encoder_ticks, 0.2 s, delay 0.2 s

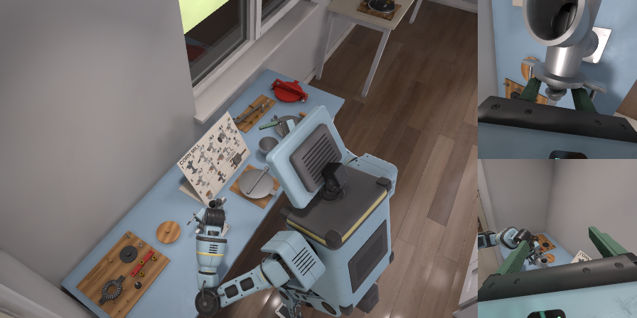R joints 98 16 -29 131 -120 75 10, 391 21 553, 46 89 -7, 82 -39 41, 110. L joints 55 57 -24 129 -125 100 -34, 465 326 173, 44 1 -90, -88 -18 -43, 53. Torso joints 441. Base. Camera -155 676 1561, 44 -41 -80, -69 -72 -1
3160,2227,1721,3537,678,2902,2162,110,2673,2693,1780,3518,621,3184,1657,53,441,0,0,2048

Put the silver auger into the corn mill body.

3161,2226,1720,3537,678,2903,2163,110,2660,2704,1806,3500,666,3166,1643,53,441,0,0,2048
